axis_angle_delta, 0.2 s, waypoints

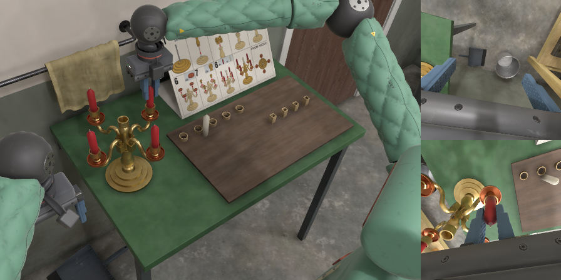R 772 80 247, -1 4 -100, -6 -100 -4, 18. L 499 471 296, 0 0 -100, 0 100 0, 110. Base. Camera 21 532 1019, 50 -46 -74, -62 -78 7

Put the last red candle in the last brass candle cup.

right position: 0.0 0.1 -1.8; rotation: 0.81 0.58 -0.02 0.9; gripper: 0.8
left position: 0.0 0.0 0.0
